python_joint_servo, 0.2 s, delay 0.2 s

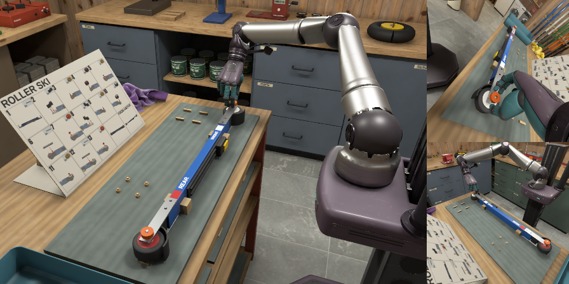R joints 69 66 57 58 -17 91 -113, 487 -317 94, 1 -1 -100, 6 100 -1, 33, tips 15 23 124, 23 71 125, 6 71 125, -10 40 66, -21 39 60. Torso joints 680. Base. Camera 176 784 676, 27 -79 -55, -94 -33 1
arm.servo_j([1.205, 1.155, 0.995, 1.016, -0.298, 1.580, -1.966])
arm.gripper.move(0.033)
arm.move_thumb(0.015, 0.023, 0.124)
arm.move_index(0.023, 0.071, 0.125)
arm.move_middle(0.006, 0.071, 0.125)
arm.move_ring(-0.010, 0.040, 0.066)
arm.move_little(-0.021, 0.039, 0.060)
torso.move(0.680)
base.move(0.000, 0.000, 0.000)

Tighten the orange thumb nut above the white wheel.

arm.servo_j([0.935, 1.214, 0.911, 0.786, -0.608, 2.014, -2.735])
arm.gripper.move(0.032)
arm.move_index(0.023, 0.070, 0.125)
arm.move_middle(0.006, 0.070, 0.125)
arm.move_ring(-0.010, 0.041, 0.066)
arm.move_little(-0.021, 0.039, 0.059)
